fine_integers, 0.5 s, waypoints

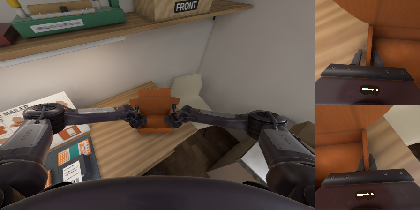R 527 -97 24, 52 1 -86, 3 -100 0, 9. L 522 132 24, 51 8 -86, 4 -100 -8, 34. Base. Head 0 52. Camera 126 -1 708, 62 0 -78, 0 -100 0
52661,-9660,2375,-30186,-381,-8430,904,52154,13218,2351,-29485,-263,-8131,3392,0,0,0,-10,8997

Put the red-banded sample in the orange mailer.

53268,-9637,4140,-30028,-515,-8909,3003,52485,12938,4235,-30016,-513,-8955,2992,10,10,-1,-13,8998
